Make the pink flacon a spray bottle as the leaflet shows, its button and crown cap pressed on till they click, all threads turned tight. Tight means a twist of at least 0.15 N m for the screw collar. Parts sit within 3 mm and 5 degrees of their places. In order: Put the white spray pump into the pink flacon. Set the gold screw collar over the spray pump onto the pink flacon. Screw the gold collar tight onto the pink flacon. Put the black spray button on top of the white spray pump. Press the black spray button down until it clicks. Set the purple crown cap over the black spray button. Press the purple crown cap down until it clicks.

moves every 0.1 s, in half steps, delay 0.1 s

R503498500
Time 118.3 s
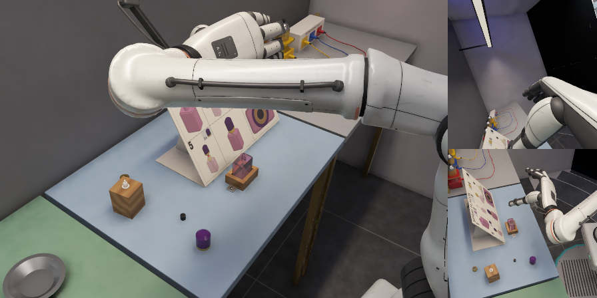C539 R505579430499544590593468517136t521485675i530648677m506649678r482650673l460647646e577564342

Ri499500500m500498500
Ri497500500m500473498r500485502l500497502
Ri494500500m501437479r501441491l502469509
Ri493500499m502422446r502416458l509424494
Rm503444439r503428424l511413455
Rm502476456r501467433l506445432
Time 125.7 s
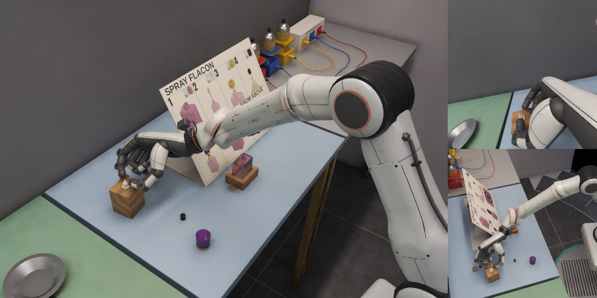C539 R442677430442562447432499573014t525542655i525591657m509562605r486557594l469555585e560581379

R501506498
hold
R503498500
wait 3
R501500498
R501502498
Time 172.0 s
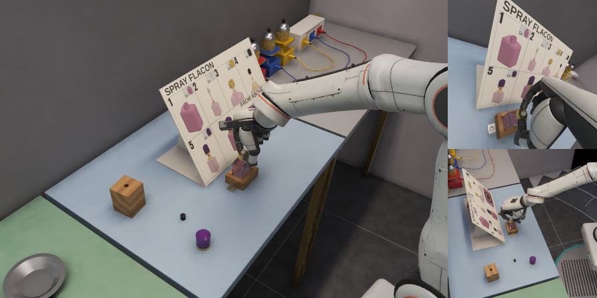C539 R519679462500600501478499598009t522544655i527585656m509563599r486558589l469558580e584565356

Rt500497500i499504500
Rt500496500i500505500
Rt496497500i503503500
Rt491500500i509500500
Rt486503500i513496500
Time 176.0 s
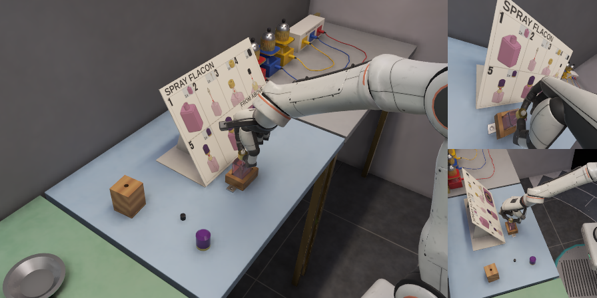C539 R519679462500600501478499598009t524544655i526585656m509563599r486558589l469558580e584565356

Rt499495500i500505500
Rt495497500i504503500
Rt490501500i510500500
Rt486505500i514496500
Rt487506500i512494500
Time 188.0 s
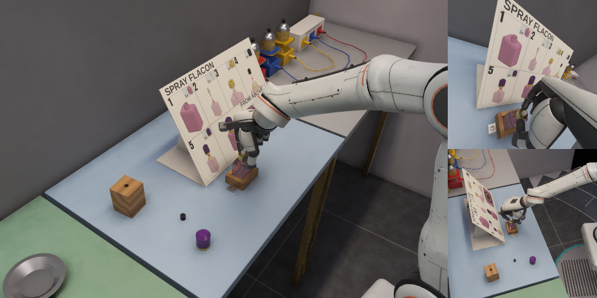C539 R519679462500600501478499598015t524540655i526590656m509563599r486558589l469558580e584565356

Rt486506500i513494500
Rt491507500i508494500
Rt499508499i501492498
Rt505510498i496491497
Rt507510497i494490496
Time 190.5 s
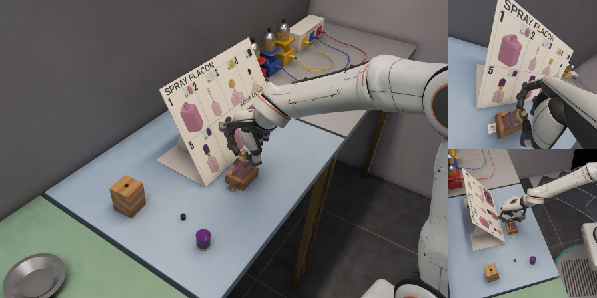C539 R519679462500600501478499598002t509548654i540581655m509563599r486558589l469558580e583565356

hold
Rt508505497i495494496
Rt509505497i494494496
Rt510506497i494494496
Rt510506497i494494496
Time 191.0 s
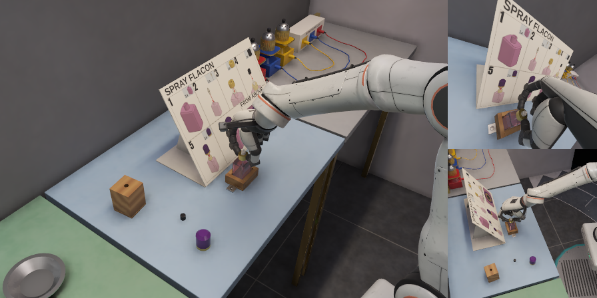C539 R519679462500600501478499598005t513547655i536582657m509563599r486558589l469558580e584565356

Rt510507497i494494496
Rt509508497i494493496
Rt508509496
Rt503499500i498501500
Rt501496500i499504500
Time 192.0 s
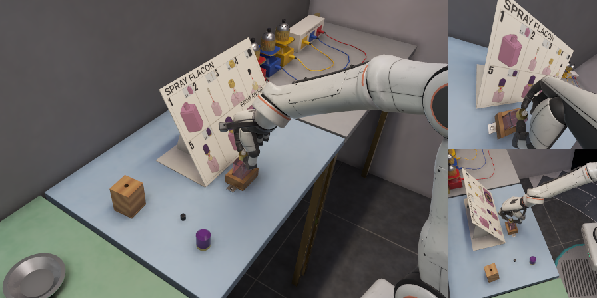C539 R519679462500600501478499598016t520539654i529590656m509563599r486558589l469558580e583565356

Rt492507499i506494499
Rt501508499i500493498
Rt506510498i495491497
Rt507510498i494490497
Rt507506499i495493498
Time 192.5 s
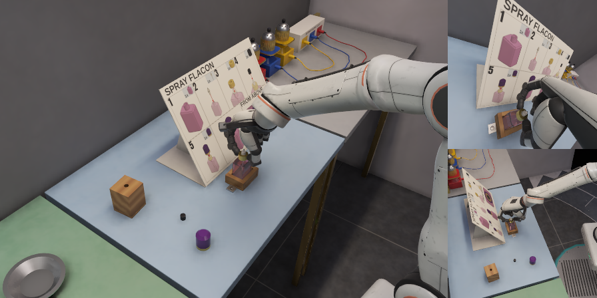C539 R519679462500600501478499598002t510549654i539581655m509563599r486558589l469558580e583565356

Rt508506498
Rt509505497i495494496
Rt510506497i494494496
Rt510506497i493494496
Rt511507497i494494496
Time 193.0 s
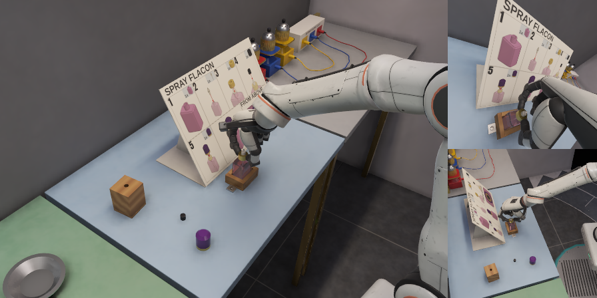C539 R519679462500600501478499598005t514546655i535583657m509563599r486558589l469558580e584565356

Rt510508496i495493496
Rt509508496i496493496
hold
Rt501498500i498503500
Rt500495500i500505500
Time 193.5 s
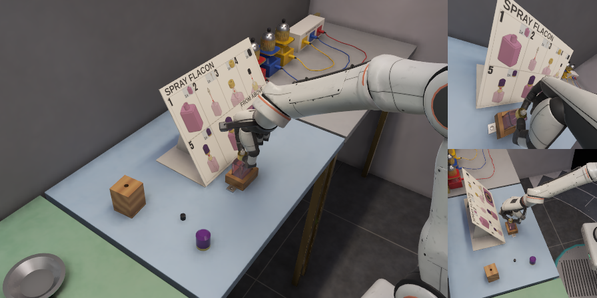C539 R519679462500600501478499598009t524544655i525585656m509563599r486558589l469558580e584565356

R500500500t498495500i502505500
Rt493498500i506502500
Rt488502500i512498500
Rt485506500i513494500
Rt490507499i510493499
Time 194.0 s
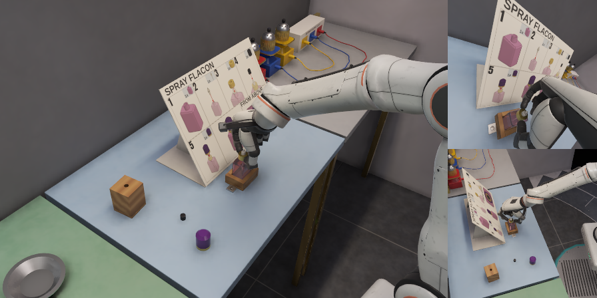C539 R519680462500600501478499598015t517540655i532590657m509563599r486558589l469558580e583565356

Rt497508499i502493499
Rt504509498i496491497
Rt507510498i494490497
Rt508507499i495493497
hold
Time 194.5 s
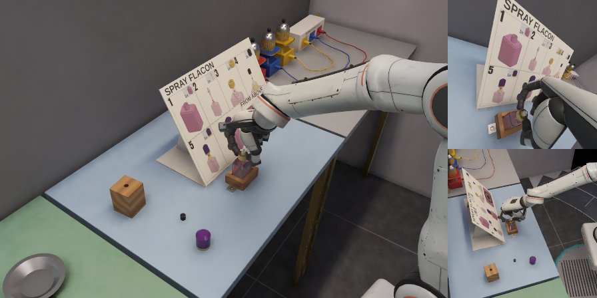C539 R519680462500600501478499598001t509549654i539581656m509563599r486558589l469558580e583565356

Rt509505498i495494497
Rt509505497i494494496
Rt510505497i493494496
Rt510506497i493494496
Rt510507496i494494496
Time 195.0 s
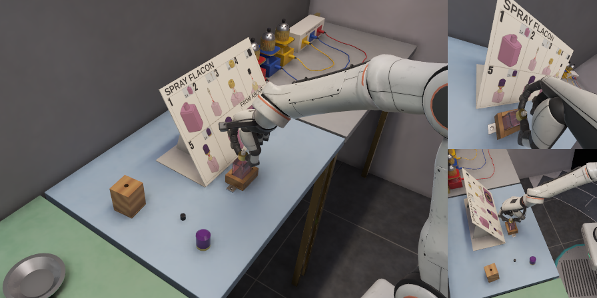C539 R519679462500600501478499598006t515546655i533583657m509563599r486558589l469558580e583565356

Rt509508496i496493496
Rt508509496
Rt502499500i498501500
Rt501496500i499505500
Rt499496500i500505500
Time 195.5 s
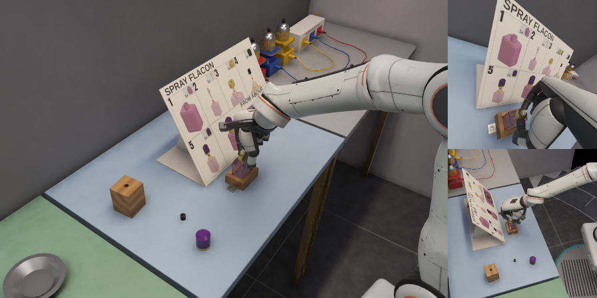C539 R519679462500600501478499598010t524543655i526586657m509563599r486558589l469558580e583565356

Rt496497499i504503499
Rt490501500i510499500
Rt486504500i513496500
Rt487506500i512494500
Rt494507499i505493499
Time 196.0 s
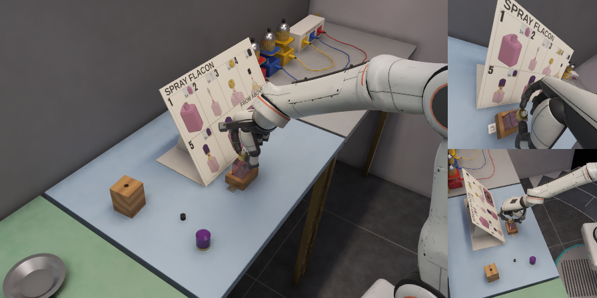C539 R519680462500600501478499598014t514541655i535589656m509563599r486558589l469558580e583565356

Rt502509499i499492498
Rt507511498i494490497
Rt508508499
Ri495493497
R501500498t508505498i495494497
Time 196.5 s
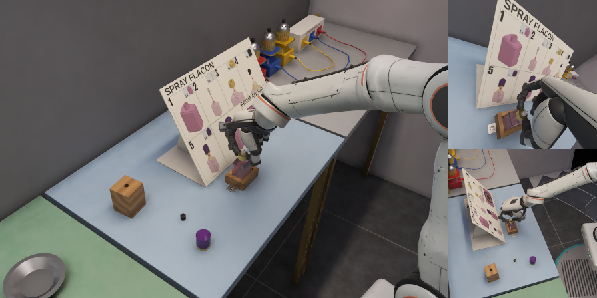C539 R519679462500600501478499598001t510549655i538581656m509563599r486558589l469558580e583565356

R501500498t509505497i495494496
Rt510505497i494494496
Rt510506497i494494496
Rt510507497i494494496
Rt510508496i495494496
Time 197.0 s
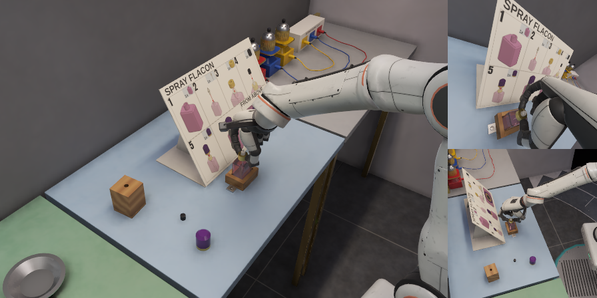C539 R519679462500600501478499598007t516545655i532584656m509563599r486558589l469558580e583565356

Rt509508496
Rt504499500i497501500
Rt502497500i499503500
Rt500495500i499505500
Rt498496500i502503500
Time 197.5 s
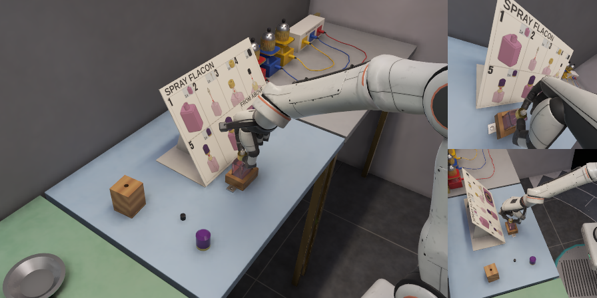C539 R519679462500600501478499598011t523543655i525587656m509563599r486558589l469558580e583565356

Rt492499500i507501500
Rt487503500i512497500
Rt486506500i513494500
Rt491507500i508494500
Rt499508499i501493499
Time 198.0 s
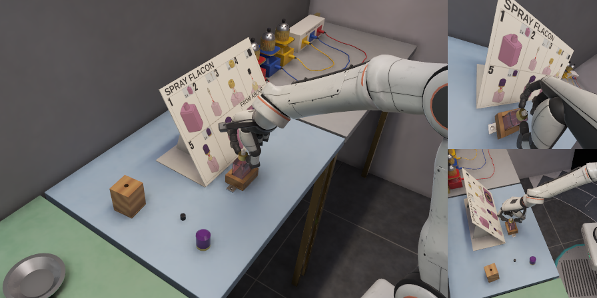C539 R519680462500600501478499598012t511542655i537587656m509563599r486558589l469558580e583565356

Rt506510498i496491497
Rt507510497i494490496
Rt507506498i495493497
Rt507505498
Rt509505498i495494496
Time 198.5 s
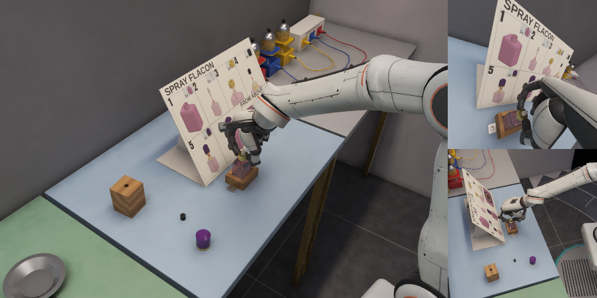C539 R519679462500600501478499598002t510549654i538581656m509563599r486558589l469558580e583565356

Rt509505497i494494496
Rt510506497i494494496
Rt510506497i494493496
Rt510507497i494493496
Rt510508497
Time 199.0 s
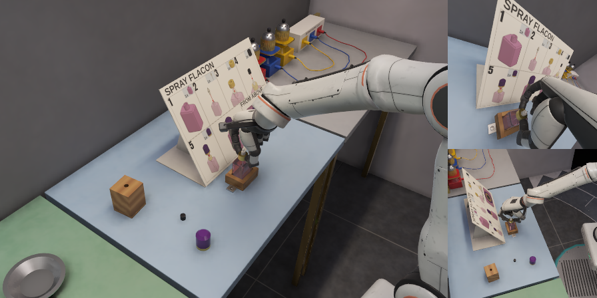C539 R519679462500600501478499597007t517545655i532584657m509563599r486558589l469558580e583565356

Rt509509496
Rt505498499i498502499
Rt504495500i499505500
Rt501496500i500505500
Rt495498500i505503500
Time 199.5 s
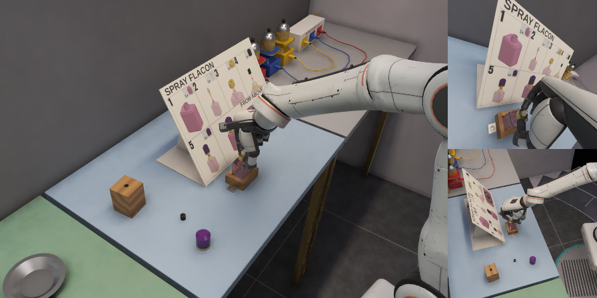C539 R519680462500600501478499597012t523541655i525587656m509563599r486558589l469558580e583565356

Rt489502500i511499500
Rt486505500i514495500
Rt489507500i511494500
Rt496507499i504493499
Rt503509499i497491498
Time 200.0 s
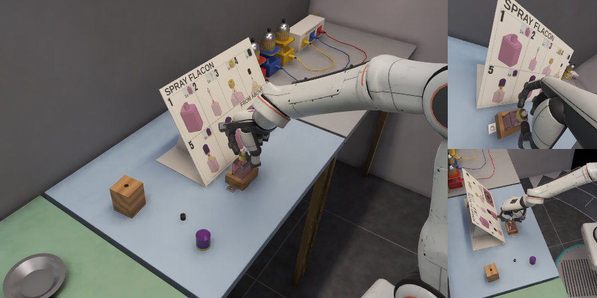C539 R519680462500600501478499598009t509544655i540586656m509563599r486558589l469558580e583565356

Rt507510498i494490497
Rt507507498i494492497
Rt508506498i495494497
Ri495494496
Rt509505498i494494496
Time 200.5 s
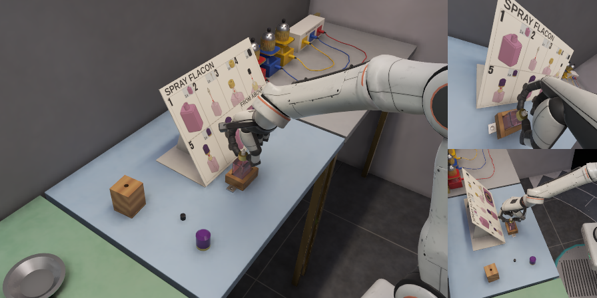C539 R519680462500600501478499598002t511549655i538581657m509563599r486558589l469558580e583565356

Rt510505497i494495496
Rt512506497i494494496
Rt511507496i494494496
Rt512507496i495494496
Ri496493496
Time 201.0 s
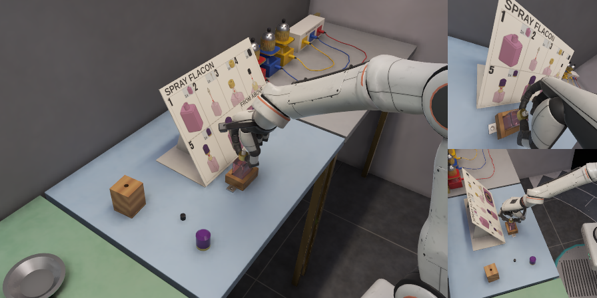C539 R519680462500600501477499597007t515545655i530584657m509563599r486558589l469558580e583565356

R501498498t506508497
Rt504502498i499499498
Rt502495500i500505500
Rt502493501i500507501
hold
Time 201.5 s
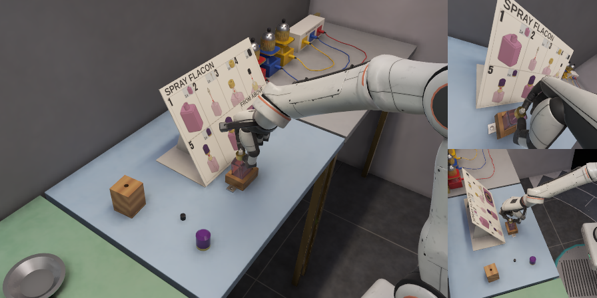C539 R519680462500600501478499597009t523544654i525585655m509563599r486558589l469558580e583565356

hold
Rt500499500
hold
Rm500500501r500500501l500500501
Rt500502500i499501500m500499505r500500503l501498504
Ri499502500m500499506r499500503l501498504
Rt500503500i499501500r499500503l501498504
